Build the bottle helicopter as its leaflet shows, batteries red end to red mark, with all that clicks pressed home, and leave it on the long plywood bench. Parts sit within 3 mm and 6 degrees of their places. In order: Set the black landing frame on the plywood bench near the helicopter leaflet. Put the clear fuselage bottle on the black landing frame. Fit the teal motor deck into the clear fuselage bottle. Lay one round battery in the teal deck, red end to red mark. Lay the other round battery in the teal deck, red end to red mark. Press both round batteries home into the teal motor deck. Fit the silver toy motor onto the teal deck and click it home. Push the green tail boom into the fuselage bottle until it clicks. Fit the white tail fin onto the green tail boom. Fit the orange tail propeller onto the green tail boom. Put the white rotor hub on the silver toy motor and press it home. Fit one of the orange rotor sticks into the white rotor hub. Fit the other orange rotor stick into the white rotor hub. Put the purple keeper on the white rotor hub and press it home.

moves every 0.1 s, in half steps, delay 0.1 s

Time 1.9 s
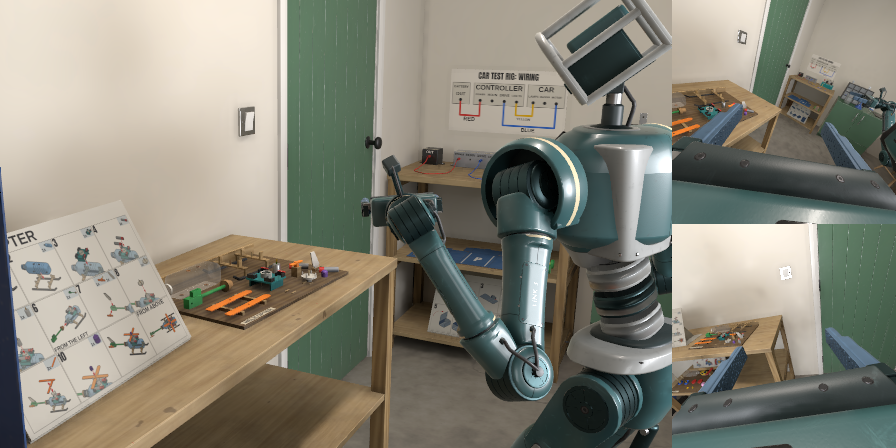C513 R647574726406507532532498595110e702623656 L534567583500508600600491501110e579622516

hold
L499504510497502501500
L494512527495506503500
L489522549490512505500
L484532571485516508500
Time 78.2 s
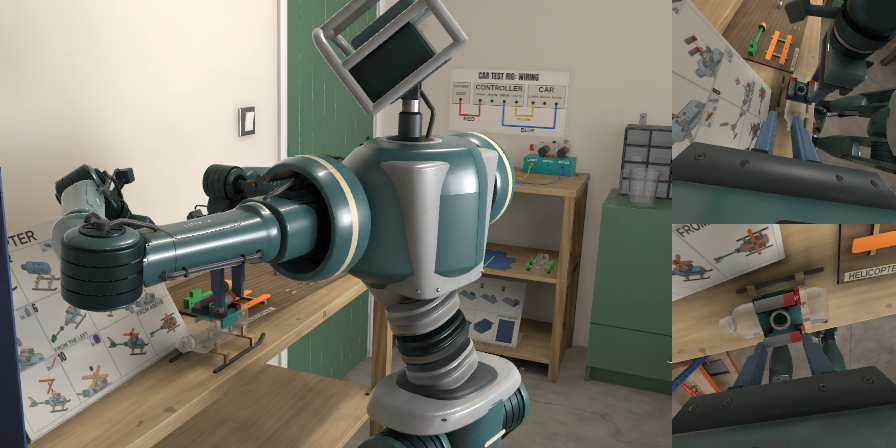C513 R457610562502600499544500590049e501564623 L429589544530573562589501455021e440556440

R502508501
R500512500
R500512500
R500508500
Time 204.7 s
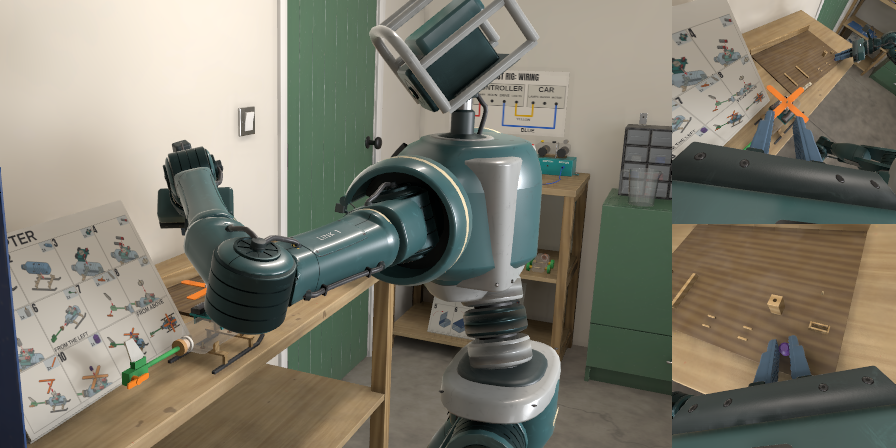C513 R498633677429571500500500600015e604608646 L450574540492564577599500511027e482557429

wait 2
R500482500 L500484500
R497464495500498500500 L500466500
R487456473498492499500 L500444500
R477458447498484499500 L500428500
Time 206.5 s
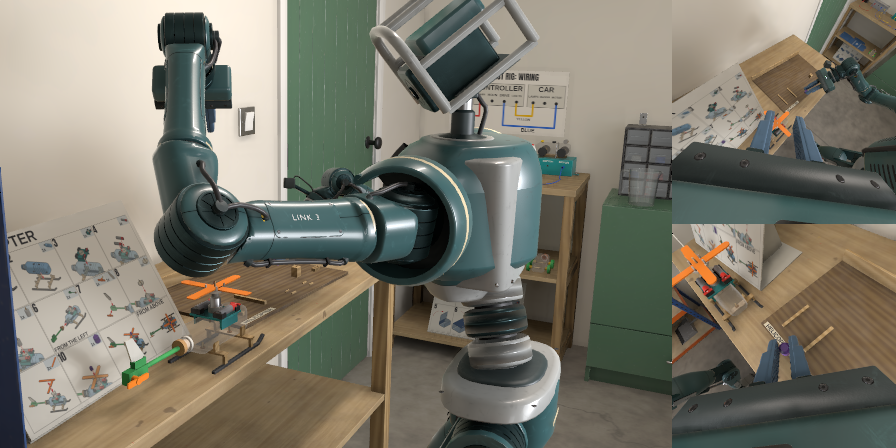C513 R472607618441571462445500584015e569608654 L450529540492564576599500511027e467546444

R460470406498474499500 L500500500
R460470406498474499500
R460468406500474500500e407490463
R460470406500474500500e409488455
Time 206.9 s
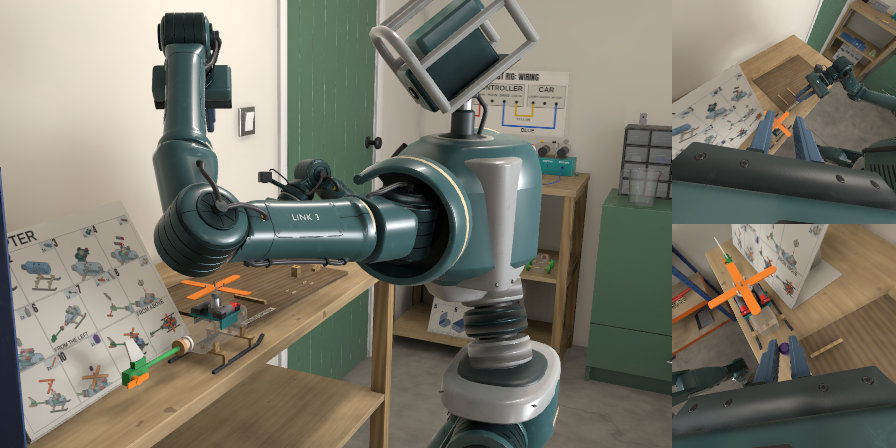C513 R464600597450571450430501571015e548607649 L450529540492564576599500511027e467546444

R460470406500474500500
R462470407500474500500
R461470408499474502500
R463474415499476502500
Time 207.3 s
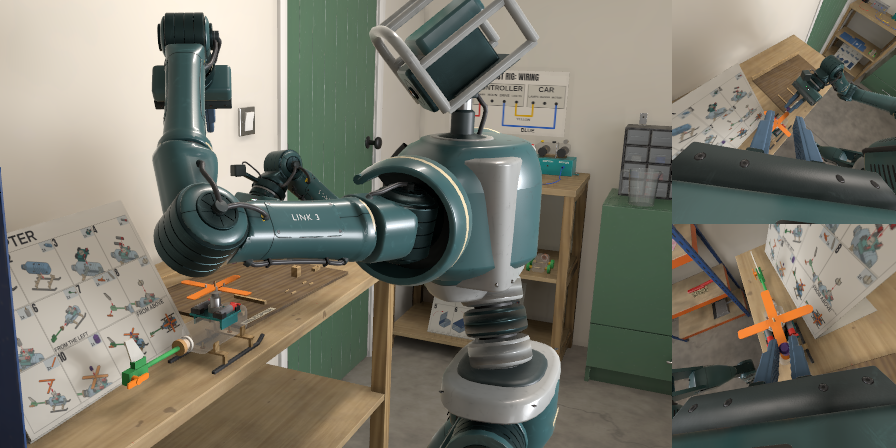C513 R455594576461571442417501556015e529602639 L450529540492564576599500511027e467546444

R472492435500482500500
R482512457500488500500
R492526479
R498528493e509520490
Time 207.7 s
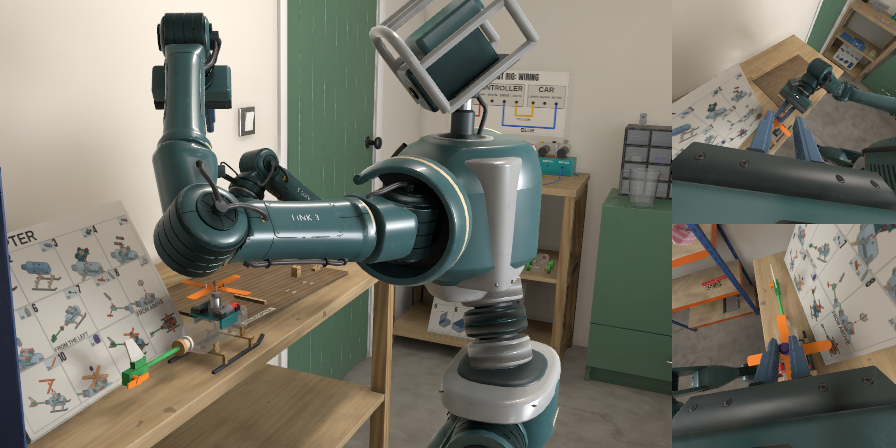C513 R450593564469571437411501545015e519598631 L450529540492564576599500511027e467546444

R499518502
hold
R499500502500500500500
R500500500
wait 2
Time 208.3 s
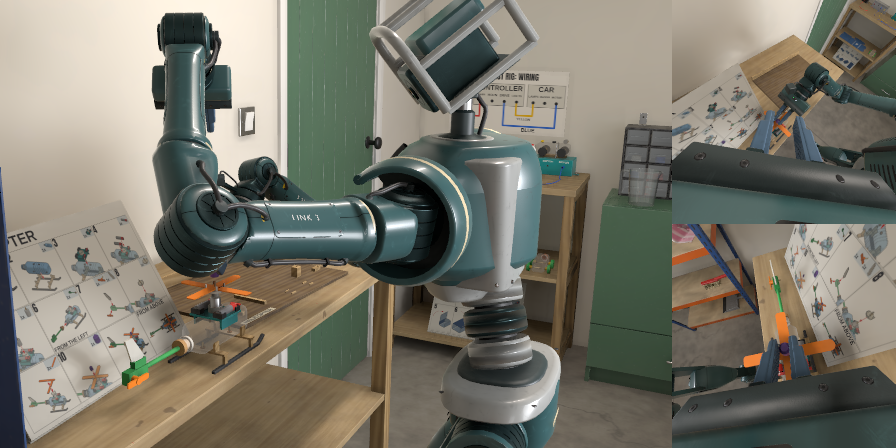C513 R450597563468571437411501545015e520600630 L450529540492564576599500511027e467546444

R500502500498500499500
R500504500
R502508501497500501500
R502510501
R500512500
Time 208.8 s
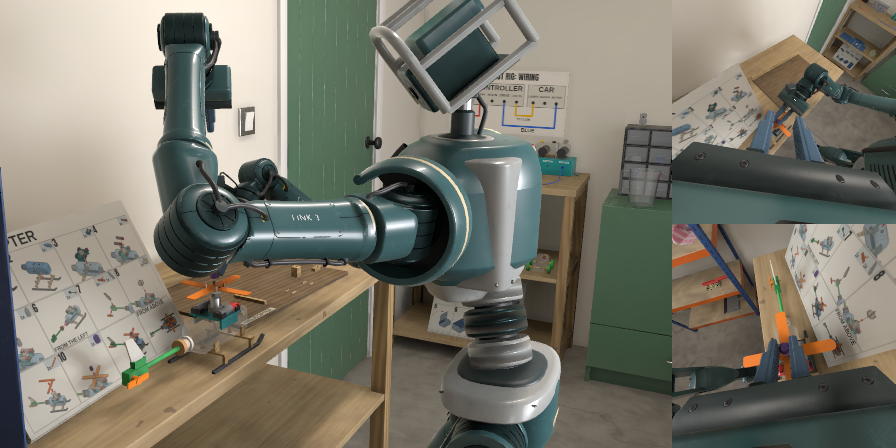C513 R450598563468570436411501545015e521601630 L450529540492564576599500511027e467546444

R500514500
R500514500
R500512500
R500508500
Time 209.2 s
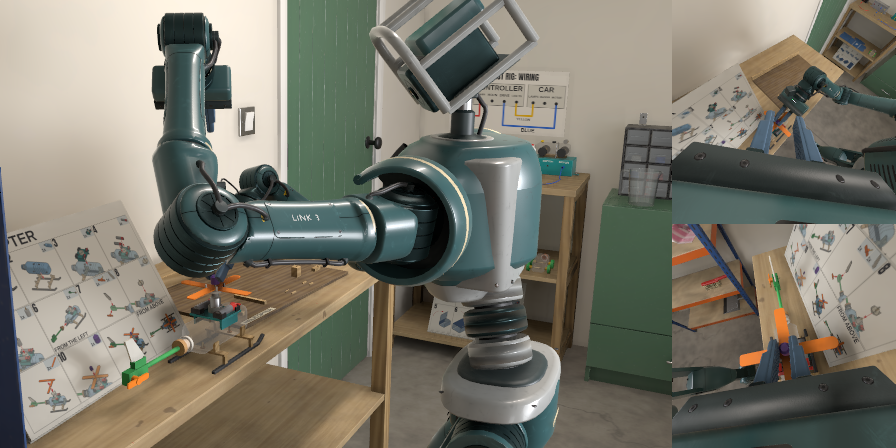C513 R450600563468570436411501545015e522603630 L450529540492564576599500511027e467546444

hold
hold
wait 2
R500502500501500498511
hold
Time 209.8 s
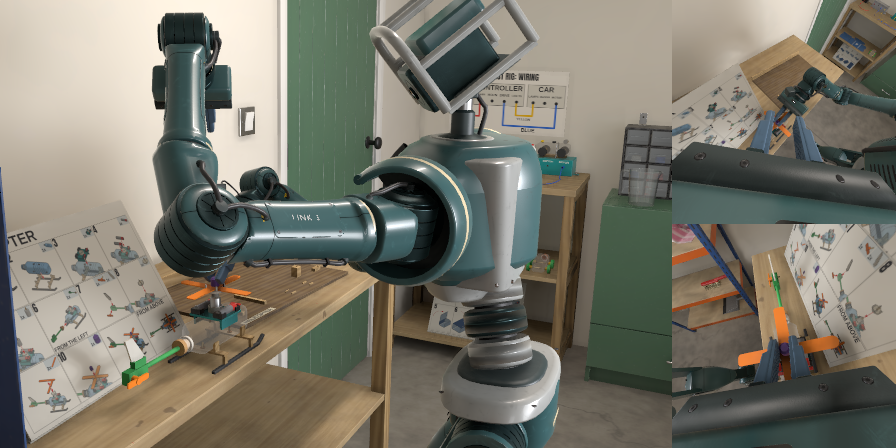C513 R450601564468570436411501545015e523603630 L450529540492564576599500511027e467546444

hold
hold
R500500500
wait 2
R500484500
R500470500503500499474
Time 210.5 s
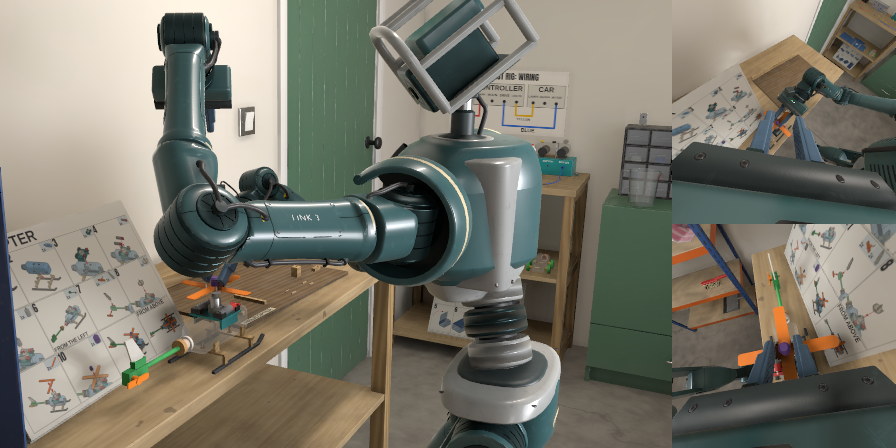C513 R450601564468570436411501545026e522603630 L450529540492564576599500511027e467546444

R500474500518500491500
R499492502534500483500
R499502502546500479500
R501504503552500474500
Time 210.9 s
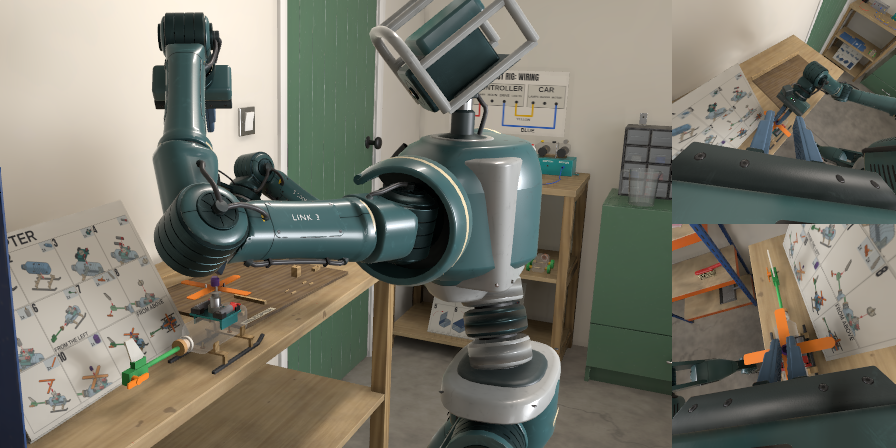C513 R450597564473579446411501545004e516595629 L450529540492564576599500511027e467546444

R503502503553500472500e443396476
R503502505552500474500e452384481
R500500506544500478500e463400472
R500500506534500483500e475430467
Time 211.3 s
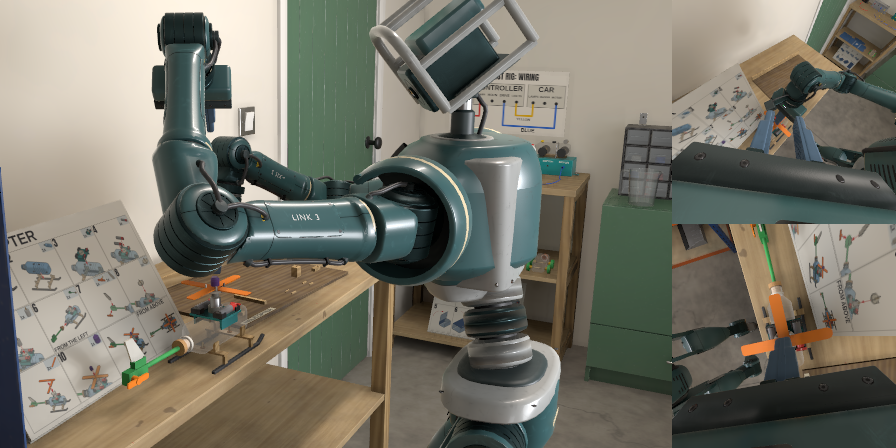C513 R450598564491598481411500545000e504574624 L450529540492564576599500511027e467546444

R501502504522500490500e484454476
R501508503513500493500
R500512500e497490495
R500514500e501492504
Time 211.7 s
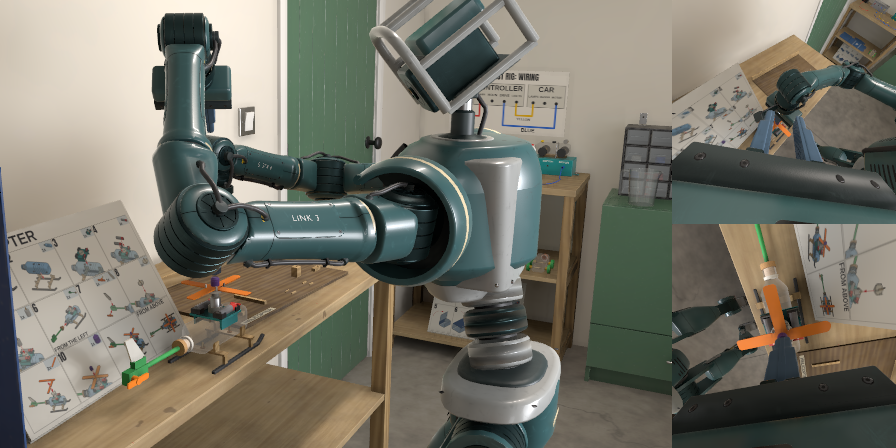C513 R450599565500600499411500545000e500563619 L450529540492564576599500511027e467546444

R500510500
hold
hold
R500514500
